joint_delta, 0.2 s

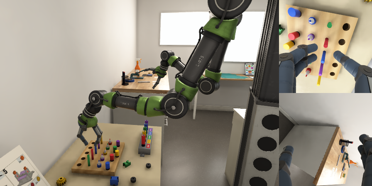R joints 18 3 121 0 -107 0, 569 -373 320, 80 -25 -54, 52 -16 84, 126, tips 0 -75 146, 12 74 147, -12 74 147. L joints 5 16 77 -12 -59 -159, 614 284 118, -7 -3 -100, 92 39 -7, 32, tips 0 25 145, 12 -24 147, -12 -24 147. Torso joints 755. Base. Camera 73 889 594, 40 -87 -28, -91 -42 0

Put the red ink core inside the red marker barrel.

R500500500500500500500i500500500m500500500 L506504475499526499501t500500500i500500500m500500500 B500500500
